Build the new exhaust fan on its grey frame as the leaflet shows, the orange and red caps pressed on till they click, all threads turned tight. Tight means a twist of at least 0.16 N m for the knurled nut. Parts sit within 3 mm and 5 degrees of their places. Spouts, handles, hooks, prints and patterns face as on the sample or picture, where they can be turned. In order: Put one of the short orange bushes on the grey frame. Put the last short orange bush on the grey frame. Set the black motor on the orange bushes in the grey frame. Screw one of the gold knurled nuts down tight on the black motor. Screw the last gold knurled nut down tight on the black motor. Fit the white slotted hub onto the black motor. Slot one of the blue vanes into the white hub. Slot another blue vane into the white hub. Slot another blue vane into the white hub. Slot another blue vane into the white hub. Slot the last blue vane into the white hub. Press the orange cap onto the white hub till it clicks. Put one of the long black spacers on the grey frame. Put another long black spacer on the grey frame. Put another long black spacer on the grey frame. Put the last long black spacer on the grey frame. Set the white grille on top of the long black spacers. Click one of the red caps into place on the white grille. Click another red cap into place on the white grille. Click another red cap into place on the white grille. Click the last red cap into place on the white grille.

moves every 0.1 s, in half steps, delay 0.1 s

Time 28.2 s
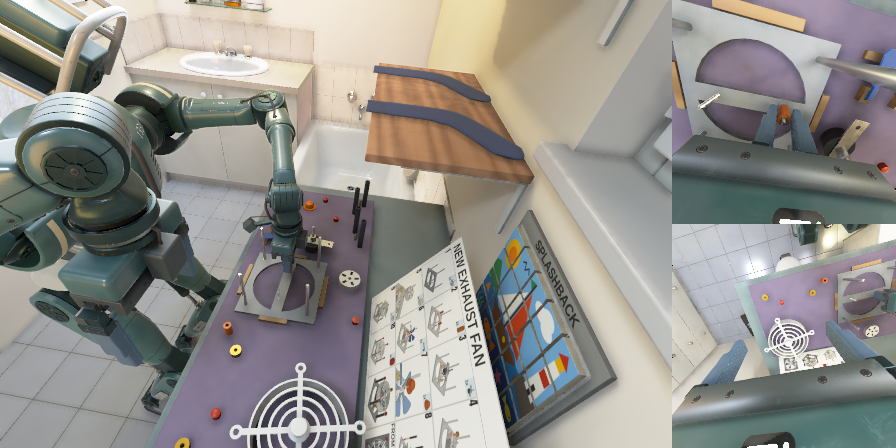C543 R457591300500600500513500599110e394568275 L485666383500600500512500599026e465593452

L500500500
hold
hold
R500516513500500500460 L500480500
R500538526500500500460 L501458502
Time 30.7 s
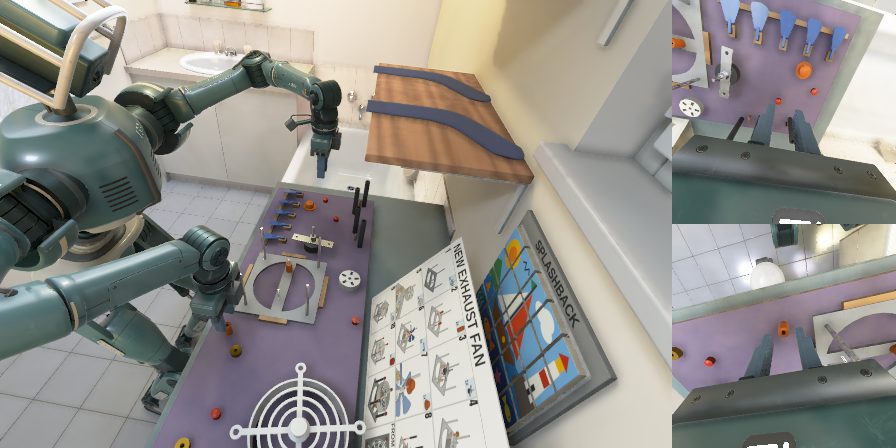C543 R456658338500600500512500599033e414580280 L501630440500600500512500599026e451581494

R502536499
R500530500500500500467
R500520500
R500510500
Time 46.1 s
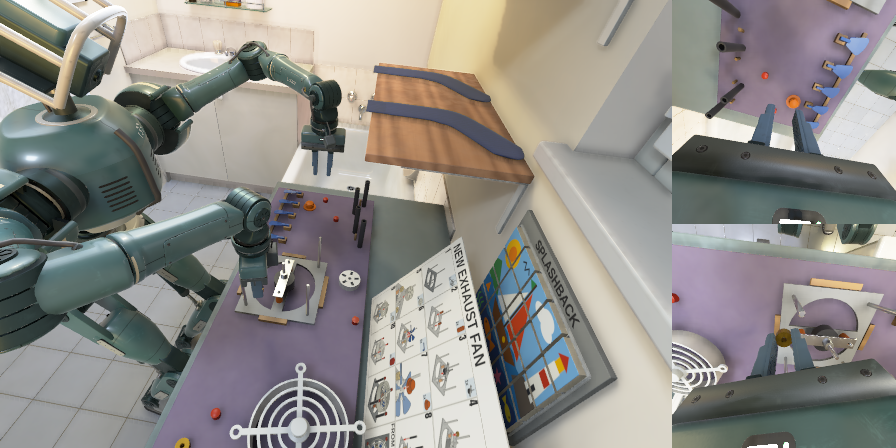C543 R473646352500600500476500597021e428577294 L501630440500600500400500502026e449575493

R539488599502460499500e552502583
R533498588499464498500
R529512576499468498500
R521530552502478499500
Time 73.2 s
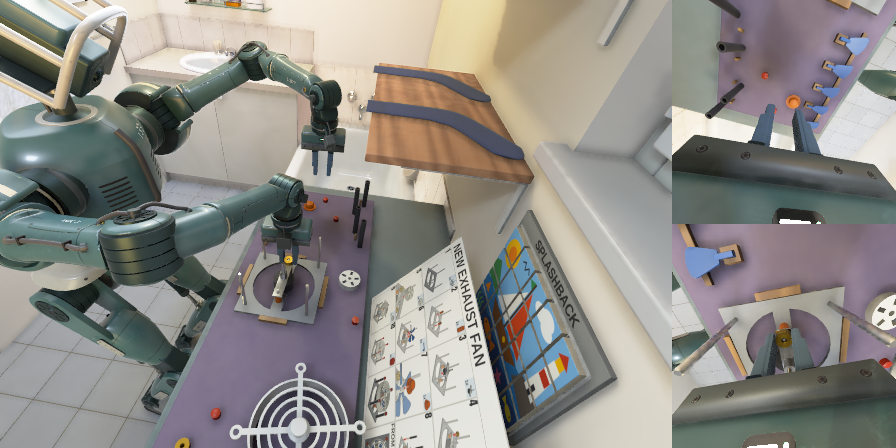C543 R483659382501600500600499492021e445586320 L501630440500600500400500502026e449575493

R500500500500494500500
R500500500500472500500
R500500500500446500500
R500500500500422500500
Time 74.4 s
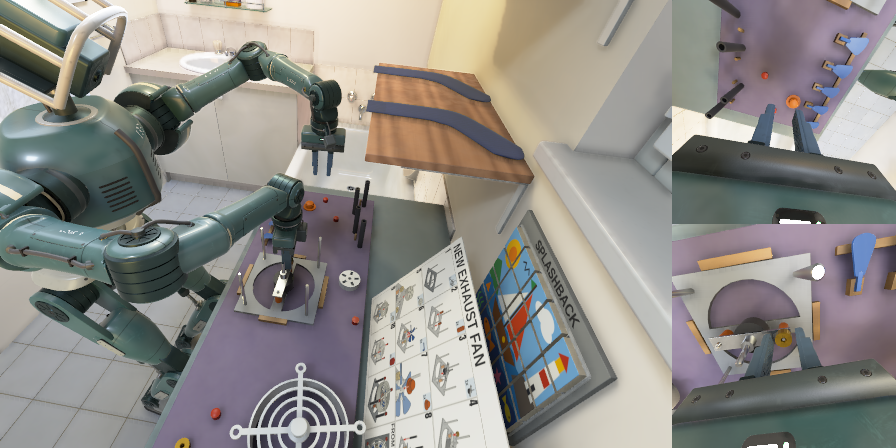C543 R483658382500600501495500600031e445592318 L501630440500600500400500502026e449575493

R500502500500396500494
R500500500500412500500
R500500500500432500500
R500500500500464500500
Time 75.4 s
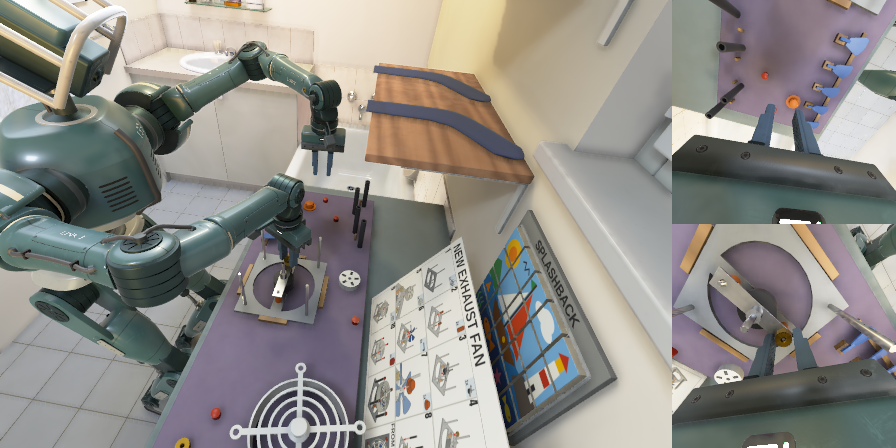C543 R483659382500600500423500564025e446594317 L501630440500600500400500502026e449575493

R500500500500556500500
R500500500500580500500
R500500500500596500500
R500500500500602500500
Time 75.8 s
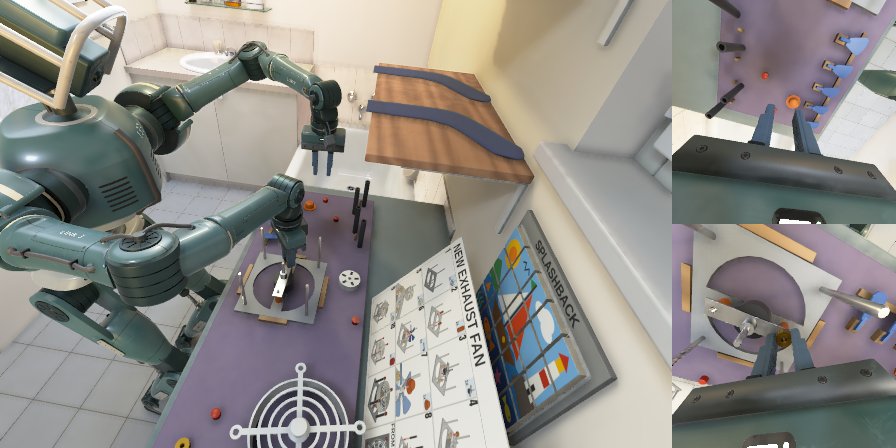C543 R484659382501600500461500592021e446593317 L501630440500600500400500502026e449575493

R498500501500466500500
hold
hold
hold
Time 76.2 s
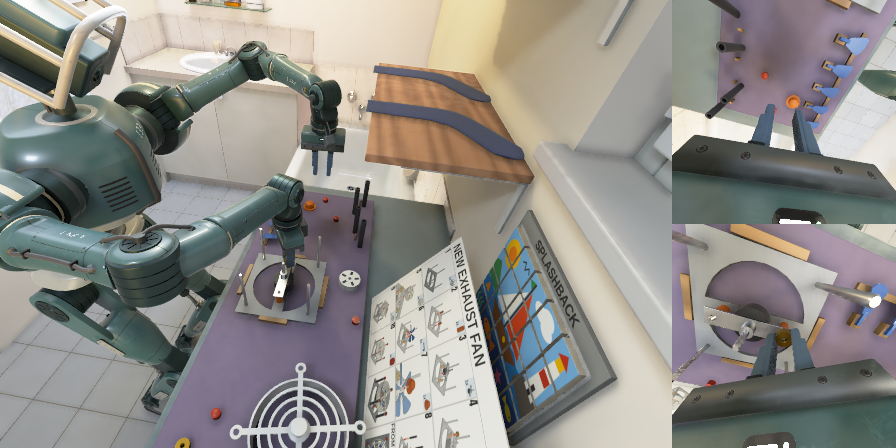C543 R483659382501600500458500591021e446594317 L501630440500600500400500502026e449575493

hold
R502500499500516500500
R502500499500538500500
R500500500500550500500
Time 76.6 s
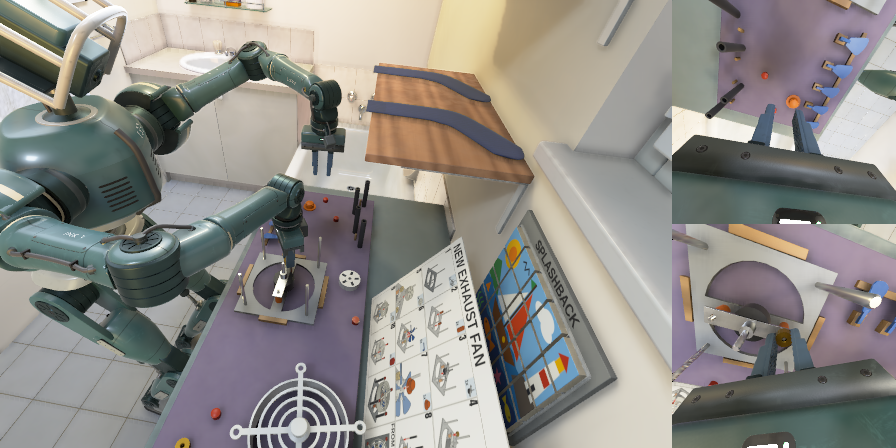C543 R484659382501600500469500595021e446594317 L501630440500600500400500502026e449575493

R498500501500550500500
R498500501500534500500
Re500490503
hold
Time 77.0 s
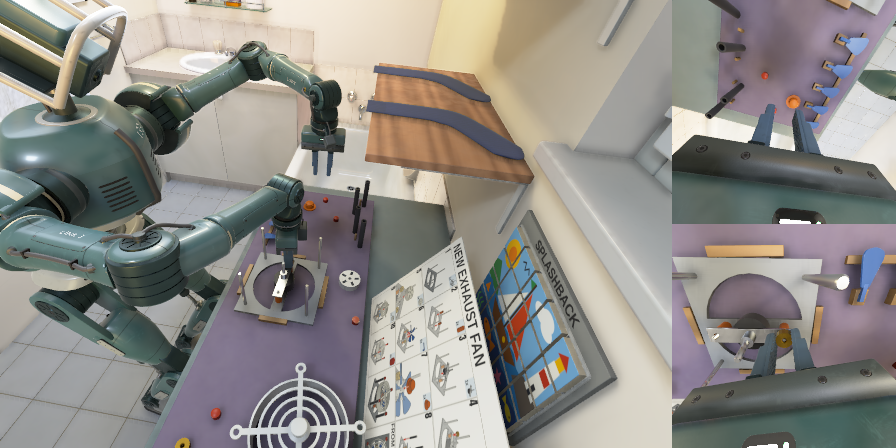C543 R484659382501600500491500600021e446593317 L501630440500600500400500502026e449575493

hold
R500500500501504502510
hold
R500500500500502500500
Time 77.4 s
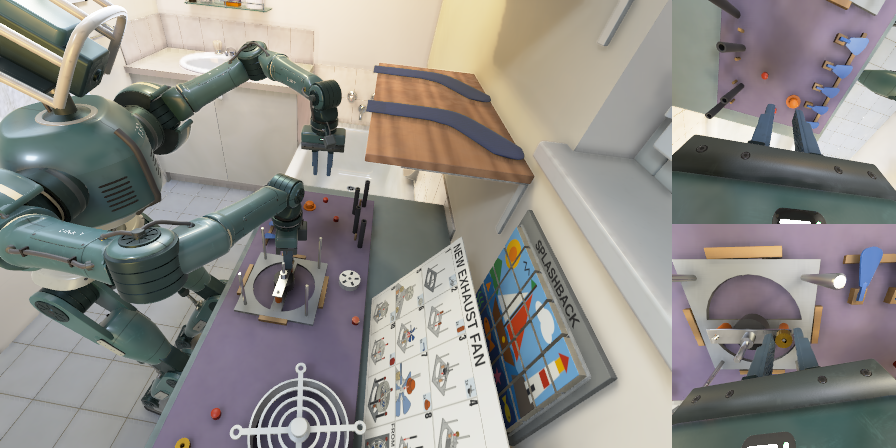C543 R484659382500600501493500600031e445592317 L501630440500600500400500502026e449575493

hold
hold
hold
R502480499
R500458497
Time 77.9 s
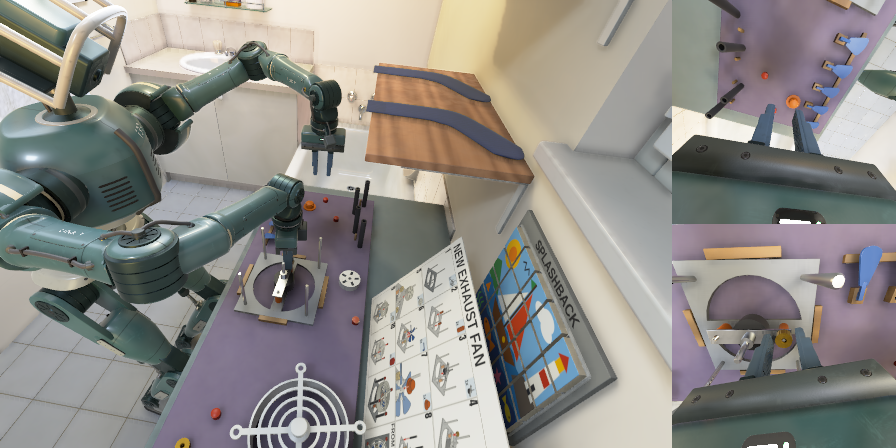C543 R483658382500600500493500600031e445592317 L501630440500600500400500502026e449575493

R495440484
R489434463500502500507
R480454435500504500500
R472478412500506500500
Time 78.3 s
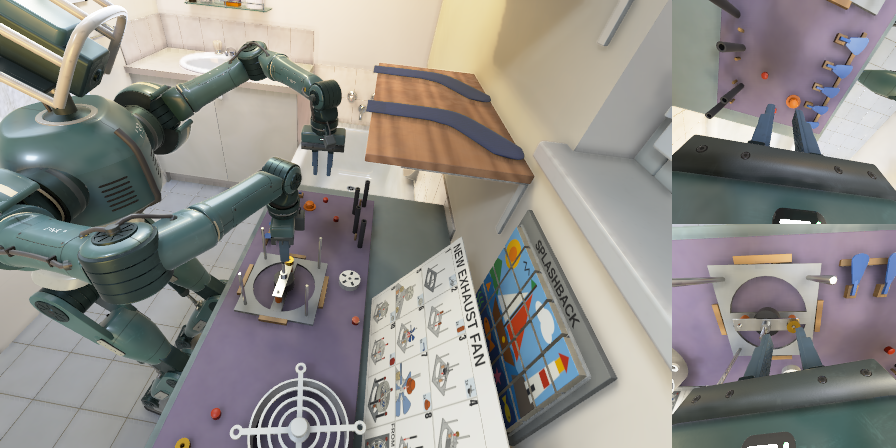C543 R481645373501600500495500600038e441586309 L501630440500600500400500502026e449575493

R469496402
R469504398498504501500
R469508398498506501500e440502423
R469508398500506500500
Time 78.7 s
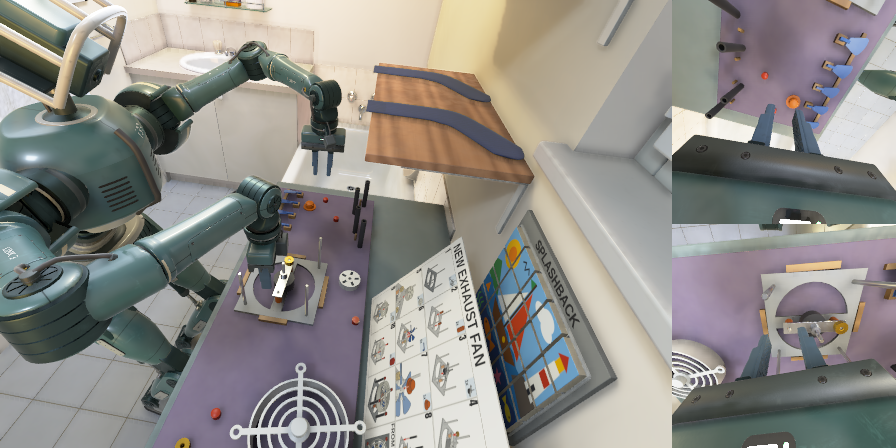C543 R475645354501600500498500600038e432586295 L501630440500600500400500502026e449575493

R468508401501506502500
R468508401500506503500
R469508398498506501500
R469506398
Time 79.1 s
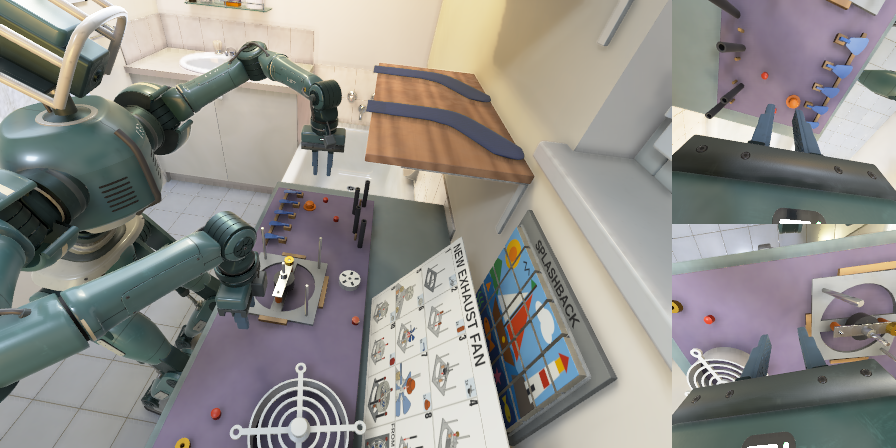C543 R468646331501600501503499600038e417589279 L501630440500600500400500502026e449575493

R470506399500504500500e420512456
R469508398500506500500
R469508398498506501500
R469510398498506501500
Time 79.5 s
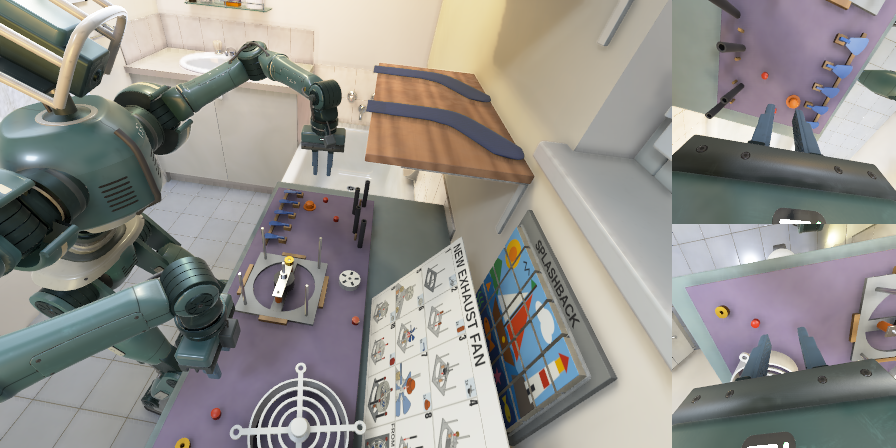C543 R461648308501600501506499600038e399593269 L501630440500600500400500502026e449575493

R469512402499506498500
R472520408
R480538432498504501500
R487552457
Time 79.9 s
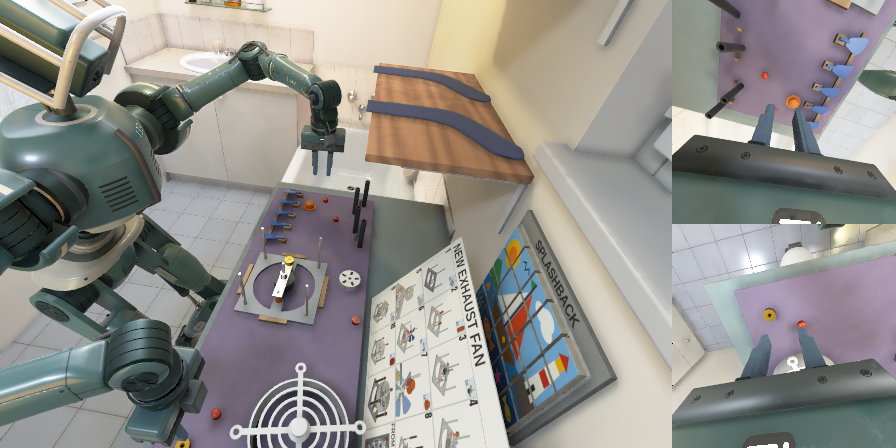C543 R455652287501600500510499599038e383598264 L501630440500600500400500502026e449575493

R494552482
R498544494
R500526500
hold
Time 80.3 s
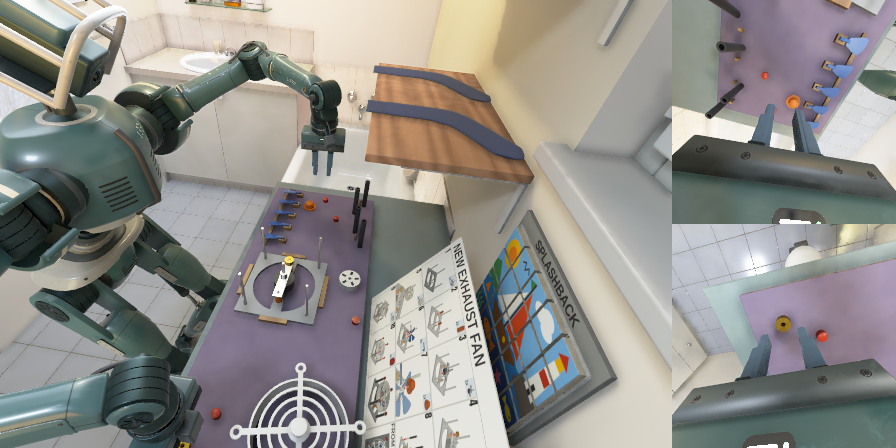C543 R453663283501600500511500599038e381601264 L501630440500600500400500502026e449575493

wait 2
R500500500
R500502500
R496510501
R493520501500502500500
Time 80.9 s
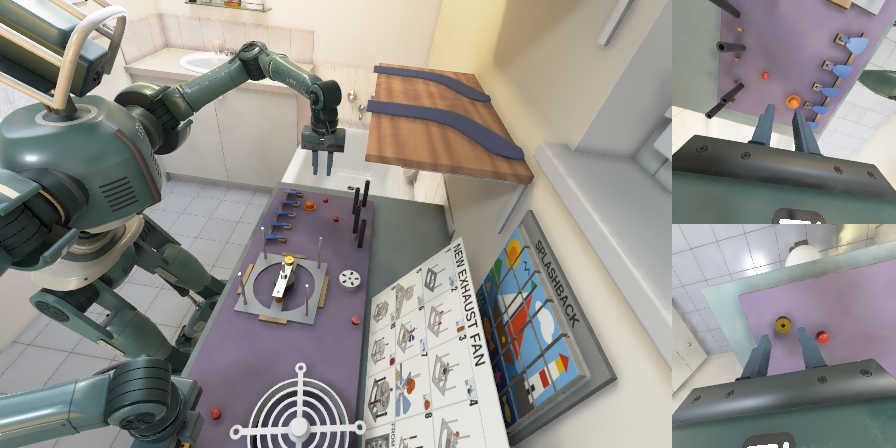C543 R453663283501600500511500599038e381601264 L501630440500600500400500502026e449575493

R494524499
R497522500500500500480
R500516500
R500508500
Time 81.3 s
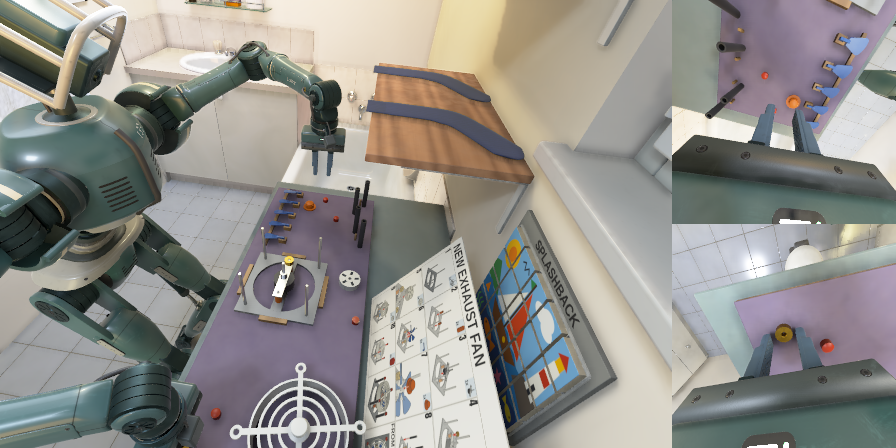C543 R453668283501600500512500599029e380602263 L501630440500600500400500502026e449575493

hold
R500502500
hold
R500502500500500500497
R498500501
R502486506
R508472517500498500500
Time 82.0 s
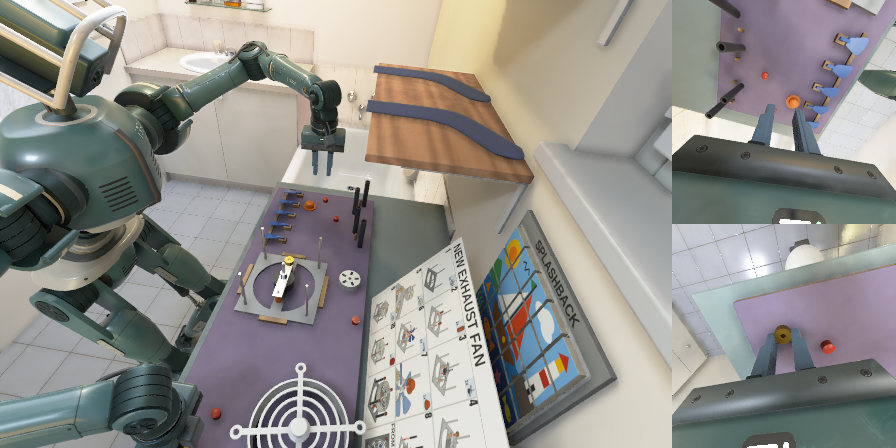C543 R452668283501600500511500599021e380602263 L501630440500600500400500502026e449575493

R520470548500490500500e529482505
R532478577500484500500
R537482590500482500500
R536484591501482502500
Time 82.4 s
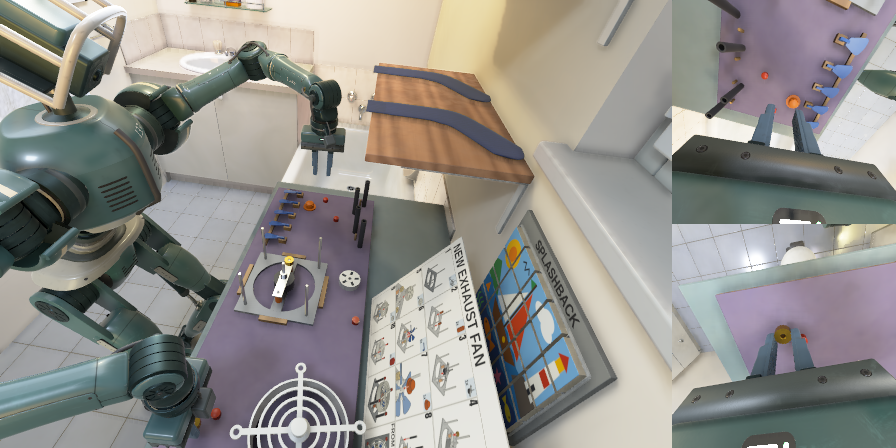C543 R457663293501600500505500600021e387599265 L501630440500600500400500502026e449575493

R535484594500482500500
R537484593500482500500e579480533
R537484593502480499500e574478536
R537484590502482499500
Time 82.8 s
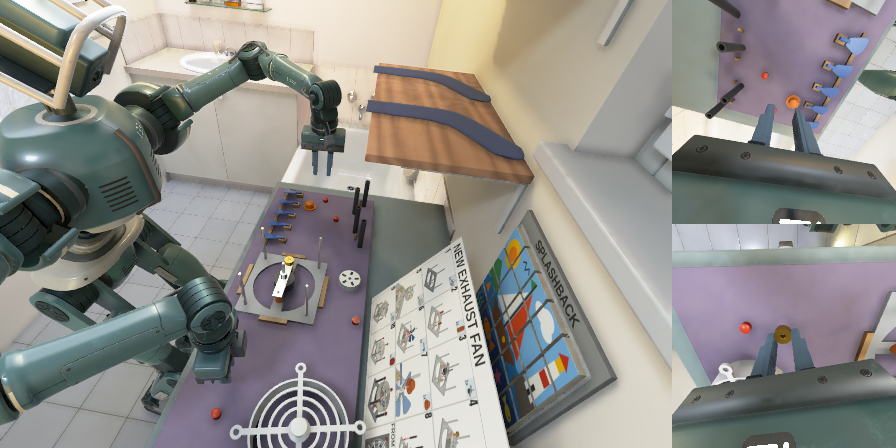C543 R465659314501600499491501600021e404596270 L501630440500600500400500502026e449574493

R538484592500482500500
R538482595500482500500
R537484593500482500500
R536484591502482499500e564488562
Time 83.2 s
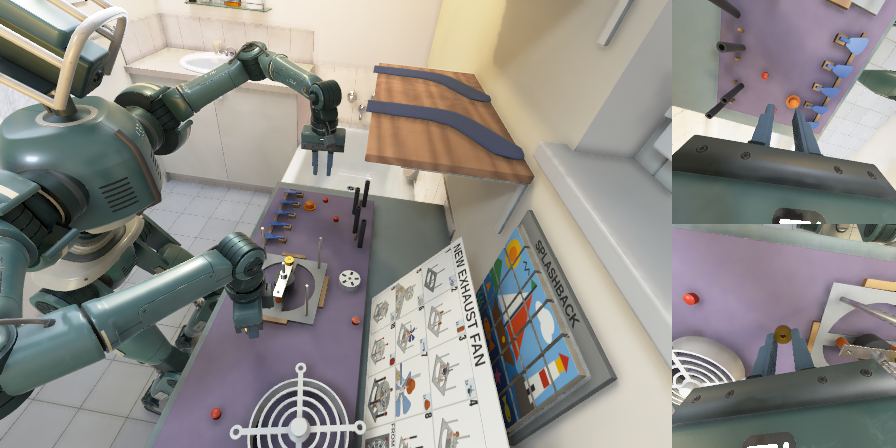C543 R473656335501600499476501597021e421592281 L501630440500600500400500502026e449575492

R536484589502482499500e559488566
R535488584502482499500e553488568
R523504558500488500500e537498550
R513514530500494500500e518510524
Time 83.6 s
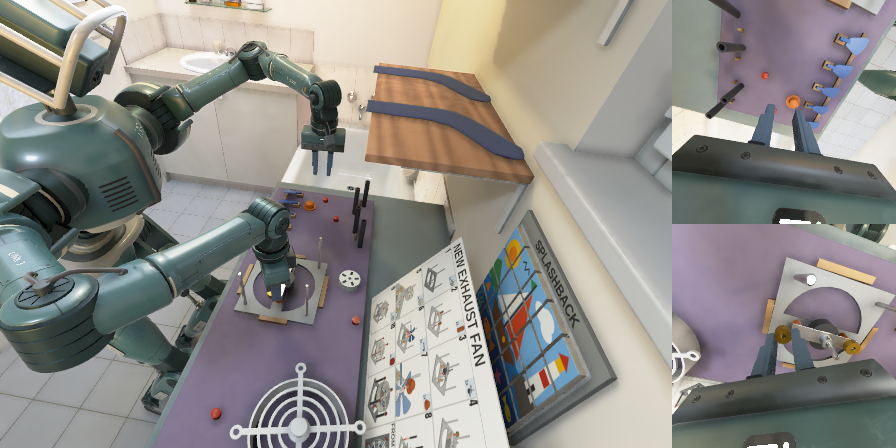C543 R481653355501600500463500593021e434590296 L501630440500600500400500502026e449575493

R506512511502498499500e507506509
Re501502502
hold
hold
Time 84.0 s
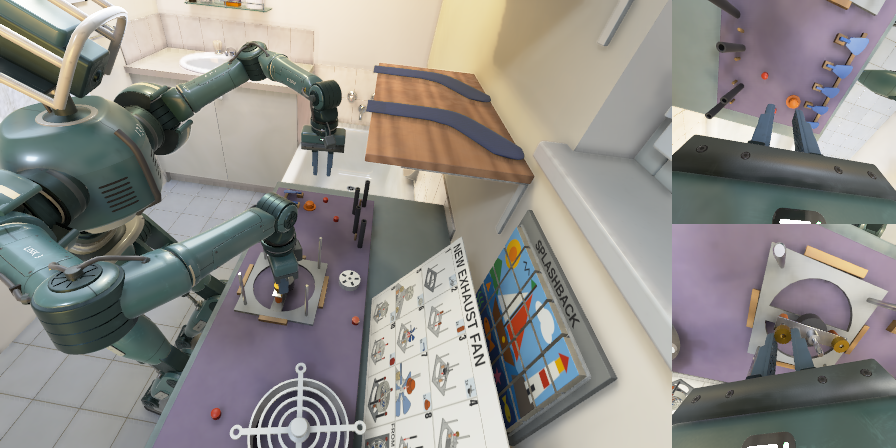C543 R482655359501600500461500592021e437591300 L501630440500600500400500502026e449575493

hold
R497504500
R494506499
R496508498
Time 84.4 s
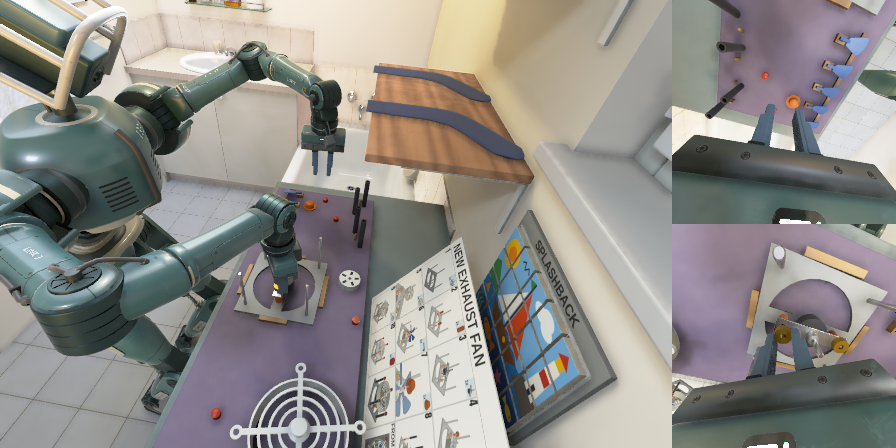C543 R482655359501600500461500592021e437591299 L501630440500600500400500502026e449575493

R499508498
R500508500
R500508500
R500508500
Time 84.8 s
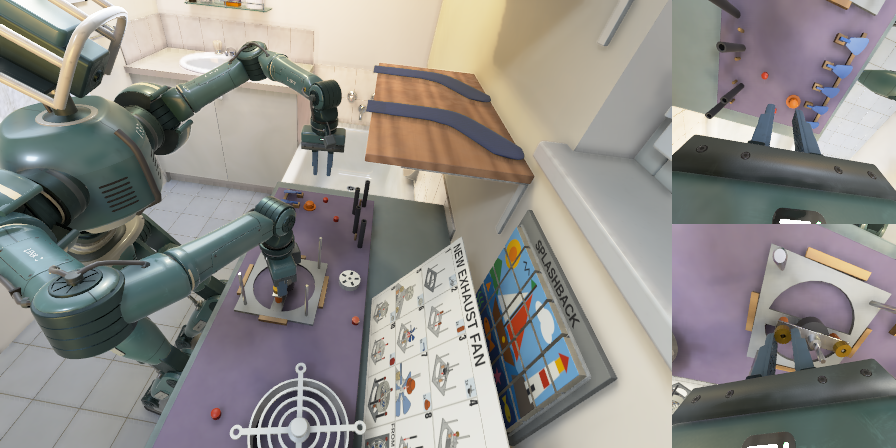C543 R482657359501600501461500592021e437592299 L501630440500600500400500502026e449575493

R500508500
hold
hold
R500502500500528500500
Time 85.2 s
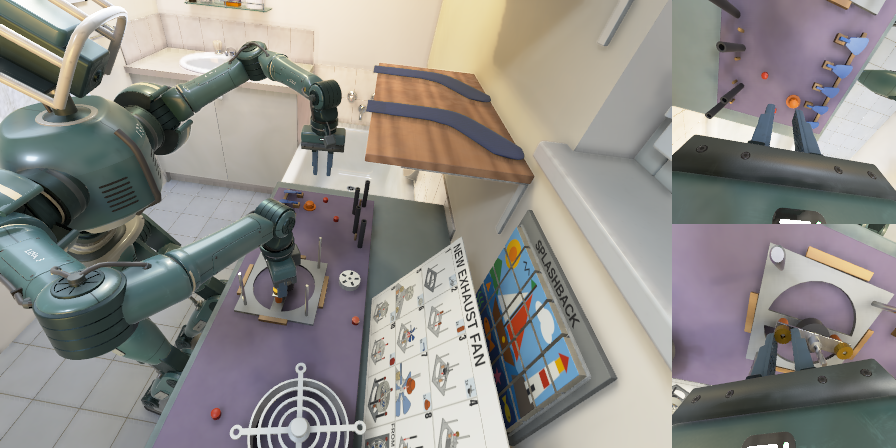C543 R482658359501600501461500592021e437593299 L501630440500600500400500502026e449575493

R500502500500560500500
R500502500500584500500
R501502502500600500500
R500502503500608500500e501488504
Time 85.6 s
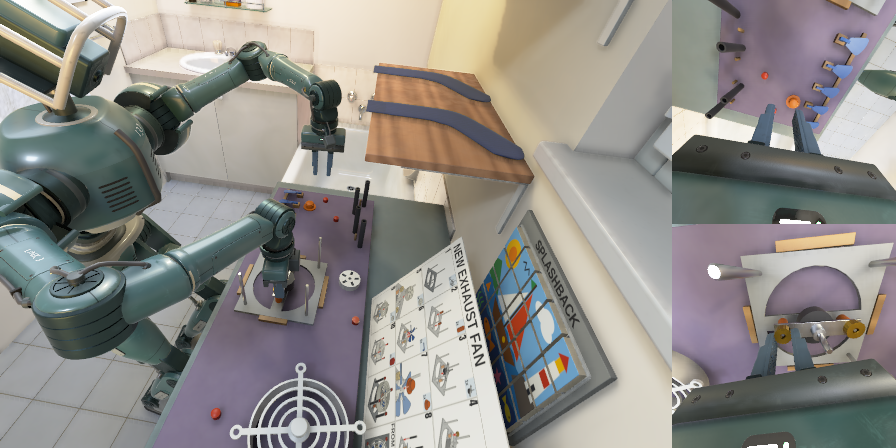C543 R482658359501600500508500600021e437592299 L501630440500600500400500502026e449575493

R500502503503610500500
R499502506503610500500
R501502507503610500500
R501502507502608499500e501490504
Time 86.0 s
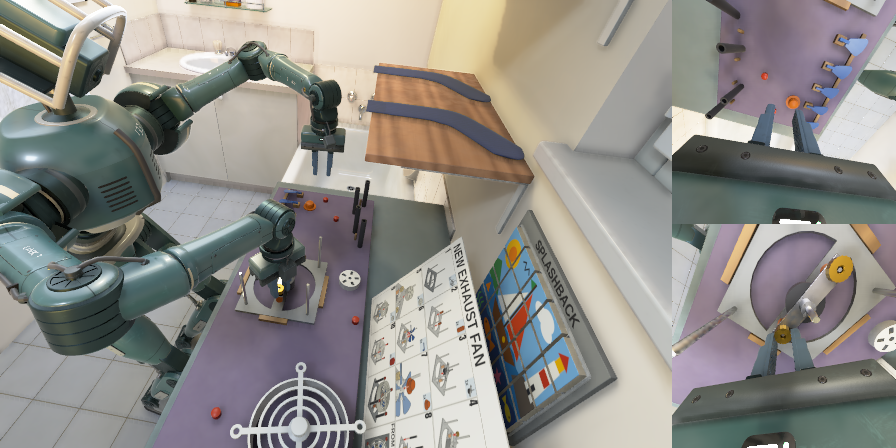C543 R482658358501600500580499560021e437590299 L501630440500600500400500502026e449575492

R499502506502608499500
R502502506503610500500e501486507
R504502505503610500500
R504502505502610499500
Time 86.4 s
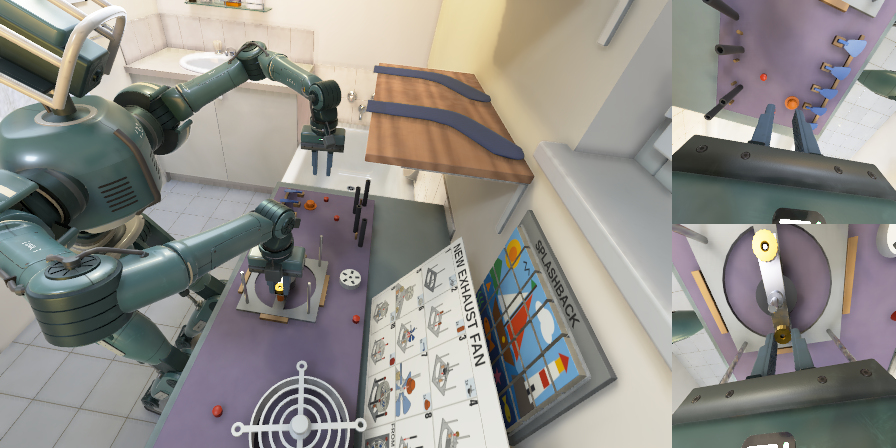C543 R481658359500600500598500482021e437588300 L501630440500600500400500502026e449575493

R504502502502610499500
R504502502502610499500
R506502501500612500500
R506502498500610500500e501484507
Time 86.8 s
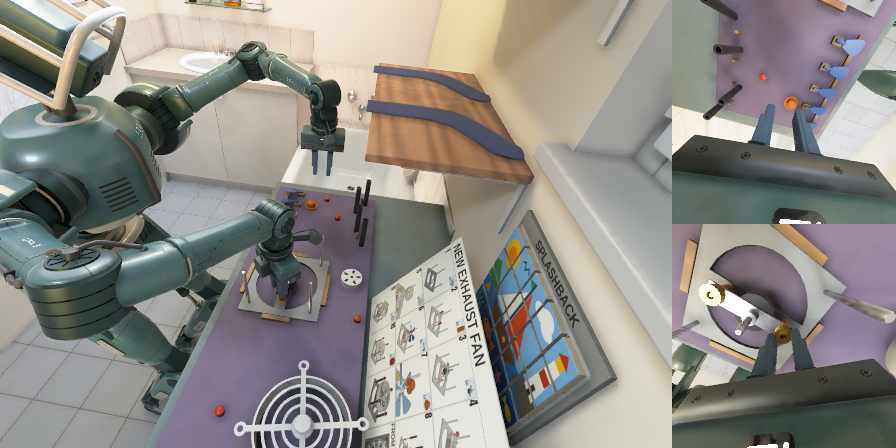C543 R481658359500600500544500410021e437586301 L501630440500600500400500502026e449575493

R505502496499610498500
R505502496499608498500
R505502496500610500500
R504502495500610500500e498482507
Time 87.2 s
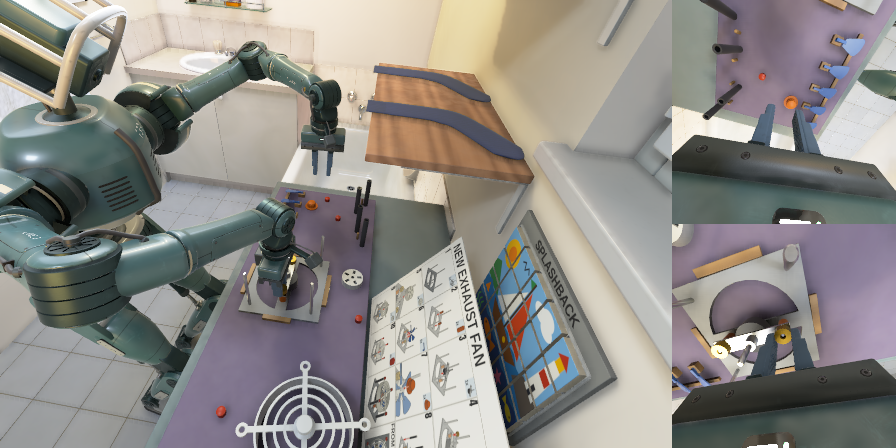C543 R482658360501600501464501407021e437583303 L501630440500600500400500502026e449575493

R501502494500612500500
R501502494500610500500
R501502494498610501500
R499502496498610501500
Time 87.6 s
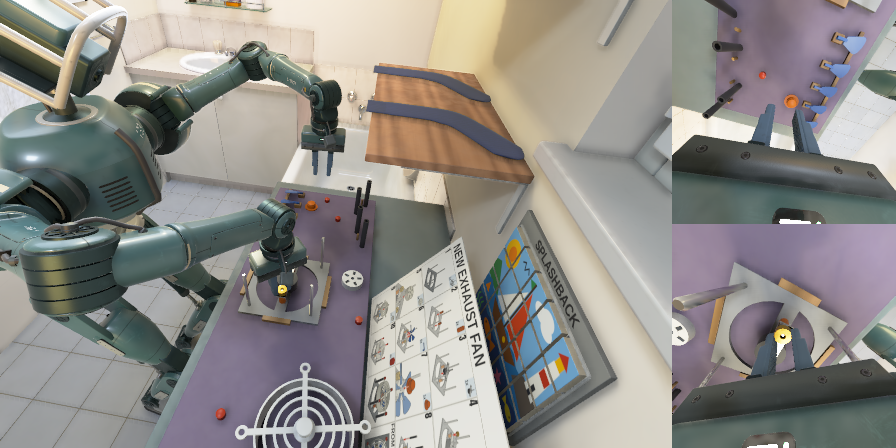C543 R482658360501600501411502455021e436580304 L501630440500600500400500502026e449575493

R498502494498608501500
R498502494498592501500e497478512
R498502494498570501511
R496502495498540501500
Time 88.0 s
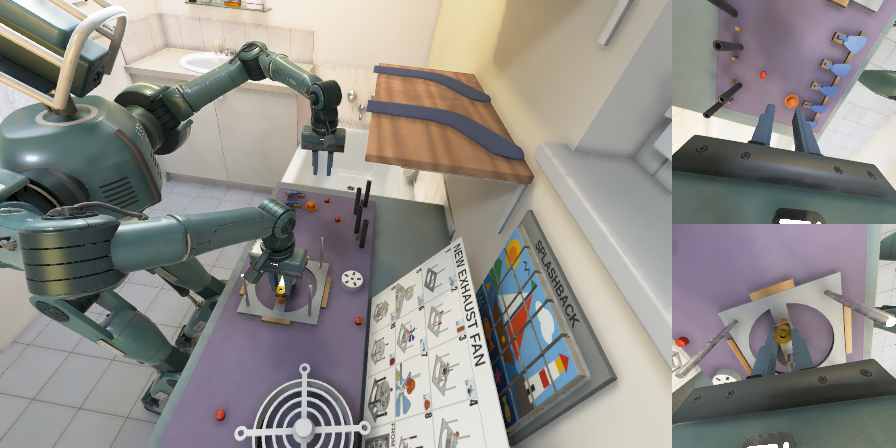C543 R482659359501600500405501532027e436575307 L501630440500600500400500502026e449575493

R499500498500514500500
hold
hold
hold
R498500501500472500500
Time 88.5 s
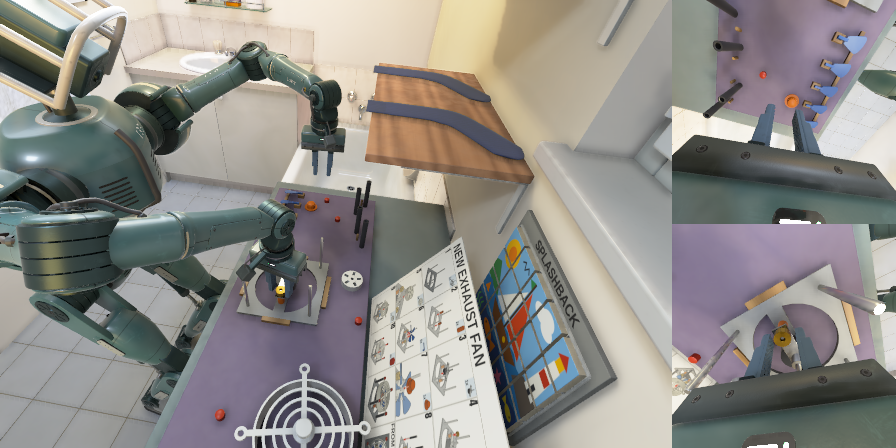C543 R482659359501600500407501538032e436575307 L501630440500600500400500502026e449575493

R498500501500442500500
R500500500500418500500
R500500500500400500500
R499500498500394500500
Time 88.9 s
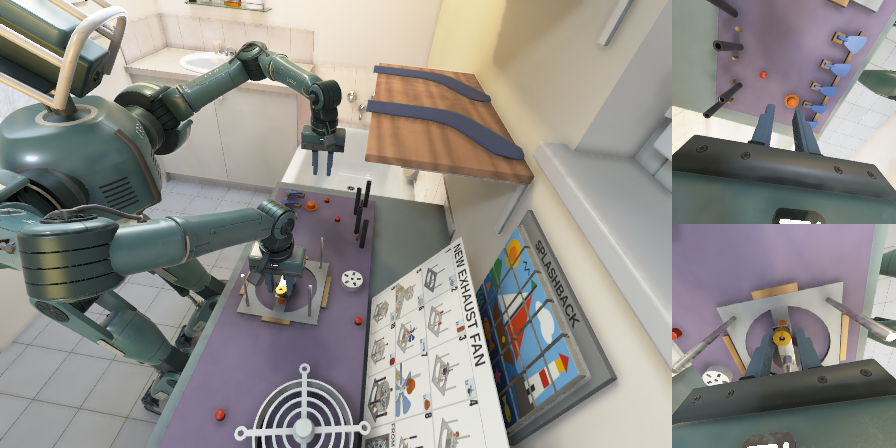C543 R482658359501600500400501499032e436577305 L501630440500600500400500502026e449575493

R500500500499394498500
R498500501499394498500
R498500501500392500500e501510494
R499498498500390500500
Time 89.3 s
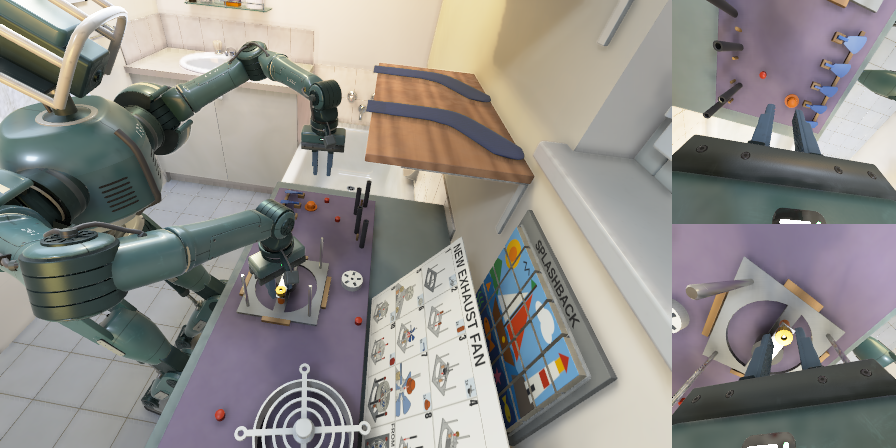C543 R482658359502600500431501427032e436581303 L501630440500600500400500502026e449575493

R500500500499392498500
R498500501499394498500
R500500500498394501500
R500500500500394500500
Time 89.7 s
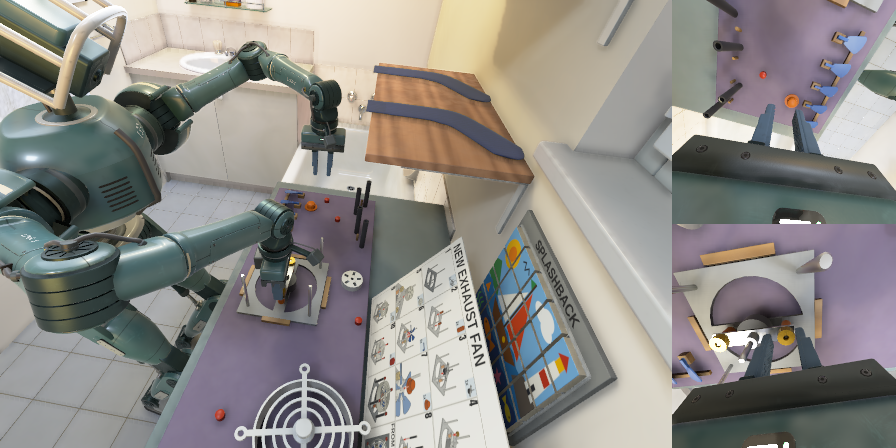C543 R481658359502600500507500400032e436584301 L501630440500600500400500502026e449575493

R500500500500394500500e499506496
R497500500499392498500
R498498501499392498500
R498500501500394500500
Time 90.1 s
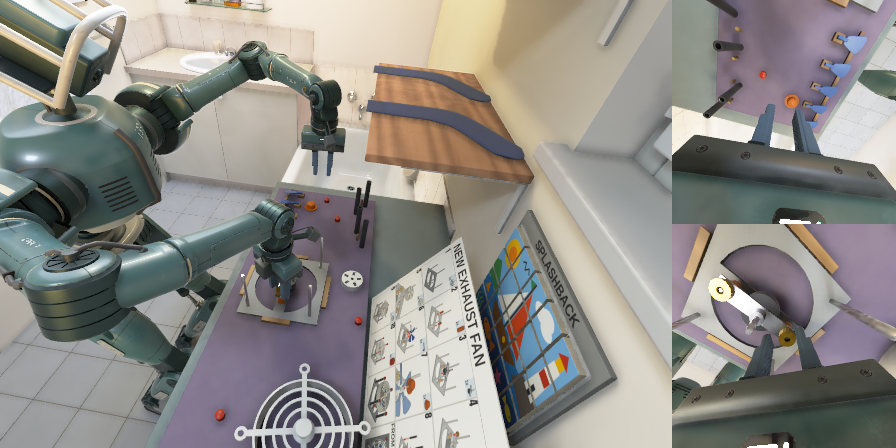C543 R481658359502600500578499437032e436586300 L501630440500600500400500502026e449574493

R500500500500394500500
R500500500500394500500e499508496
R500500500498392501500
R500500500498392501500
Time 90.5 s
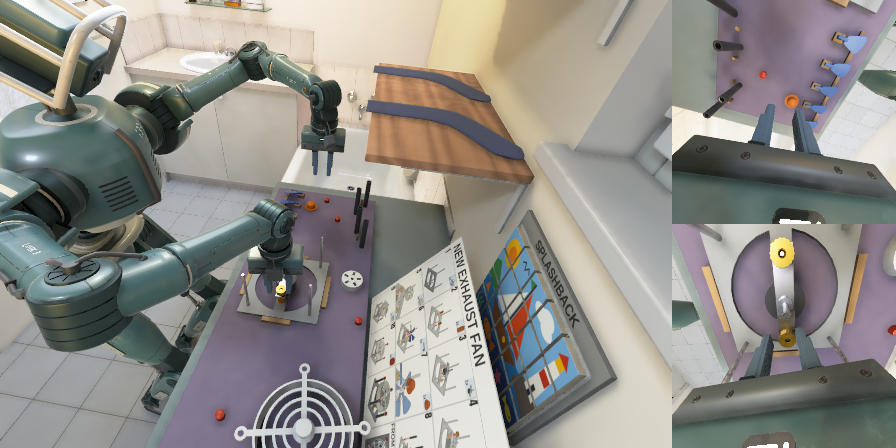C543 R481658359501600501599498514032e436589299 L501630440500600500400500502026e449574493

R498500501500392500500
R499500498500394500500e498500497
R499498498499394498500
R500498500499392498500
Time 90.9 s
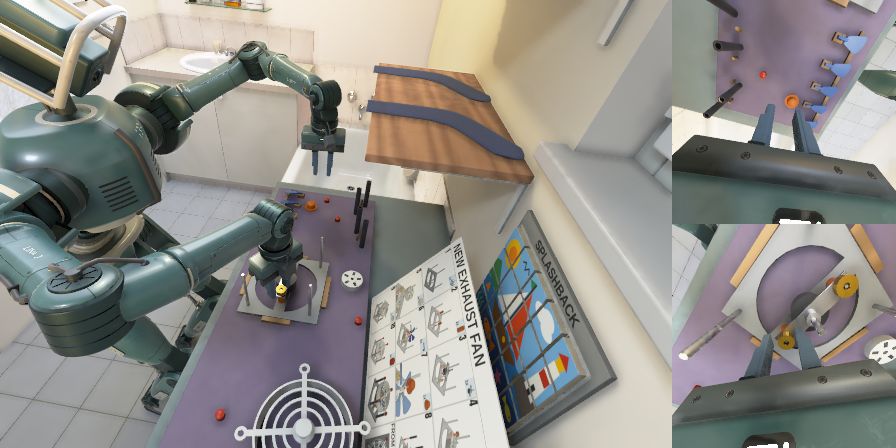C543 R481658359501600500558499582032e436591299 L501630440500600500400500502026e449575493

R500500500500392500500
R500502500500392500500
R500500500500398500500
R500500500500410500500e501500502
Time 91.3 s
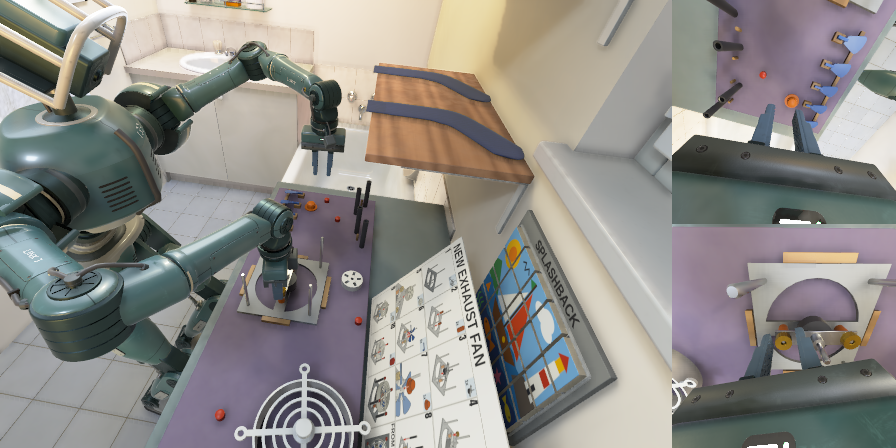C543 R481658359501600500479500598032e436593298 L501630440500600500400500502026e449575493

R500500500500436500486
R501500502499490498500
R500500500500542500500
R495500504501578502500
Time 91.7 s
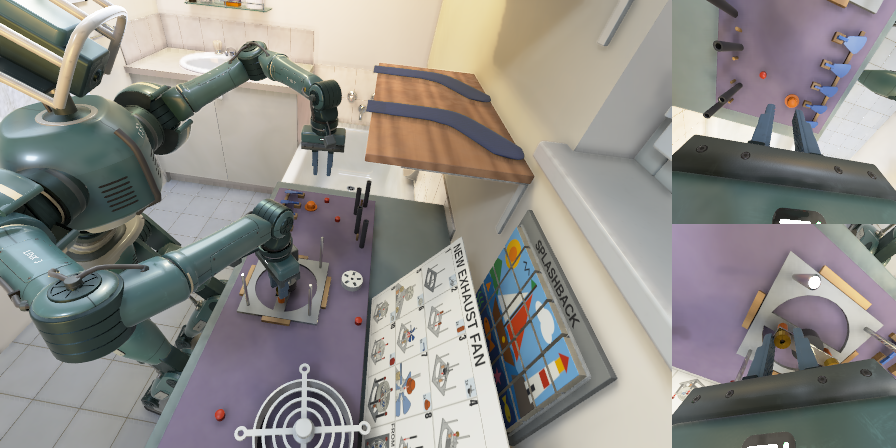C543 R481658358502600500441501581023e436593298 L501630440500600500400500502026e449575493

R497500502501602502500
R497500502501610502500
R497500502501610502500e501488504
R498500501501612502500
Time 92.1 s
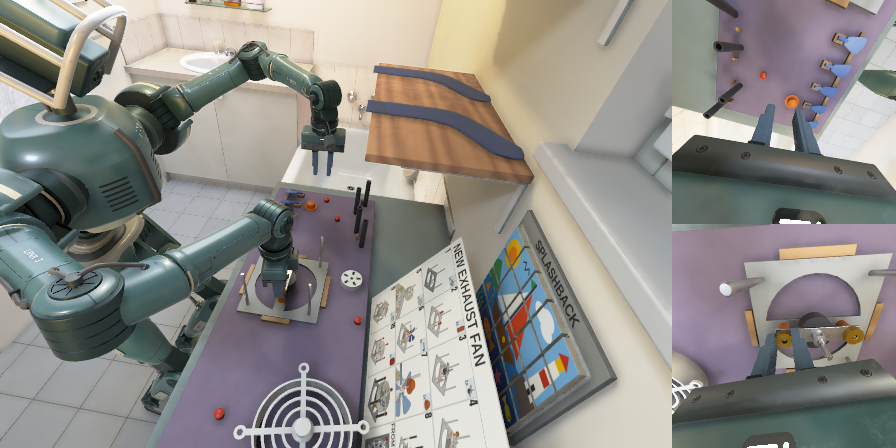C543 R481658359502600500505500600021e436592298 L501630440500600500400500502026e449575493

R497500500501610502500
R497500500501610502500
R497500500501610502500e498490501
R496500498501612502500
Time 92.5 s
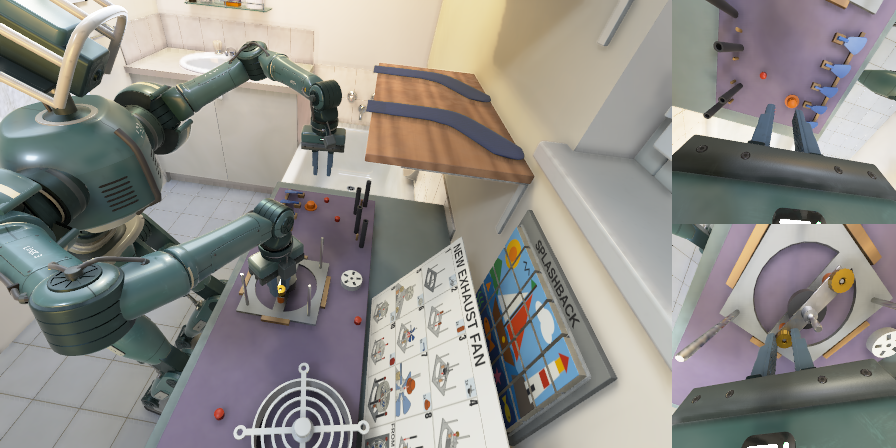C543 R481658359501600500577499564021e437590299 L501630440500600500400500502026e449574493

R494500499501610502500
R494500499500612500500e498488501
R496500498500610500500
R496500498501610502500e498484504
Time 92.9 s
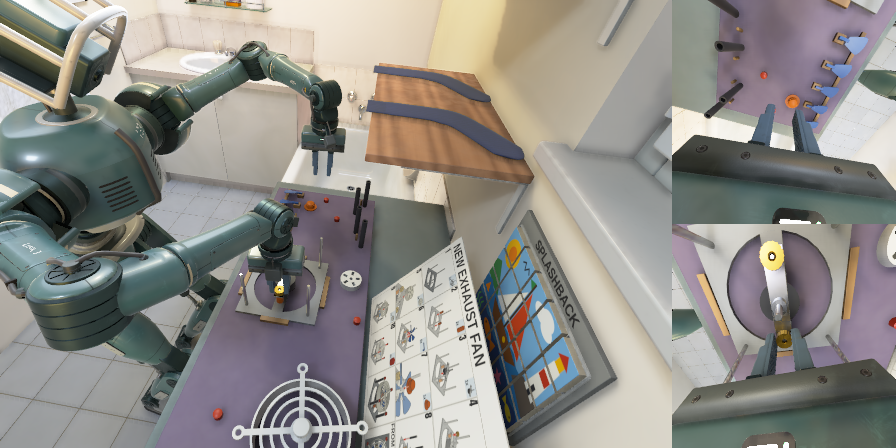C543 R481658359502600500599498485021e436588300 L501630440500600500400500502026e449574493

R496500498501610502500
R494500499500612503500
R494500499500610503500
R496500501501612502500
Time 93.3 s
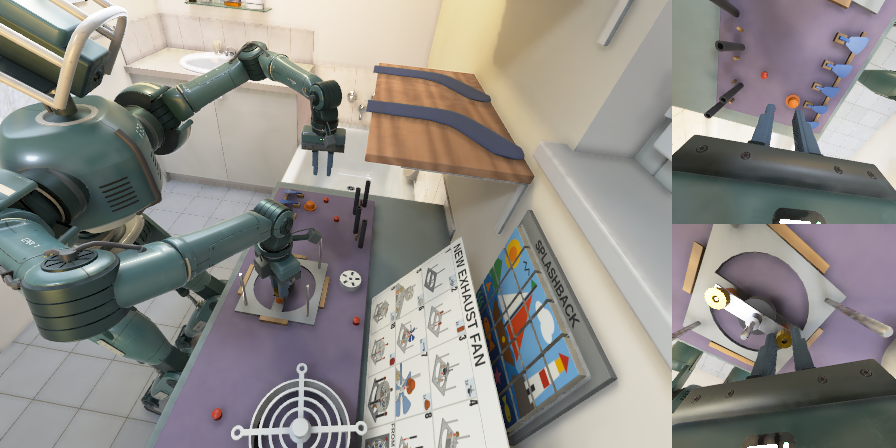C543 R481658359502600500556499417021e436585300 L501630440500600500400500502026e449575493

R496500501501612502500e499484506
R495502504501610502500
R495502504501610502500
R494502502503610500500
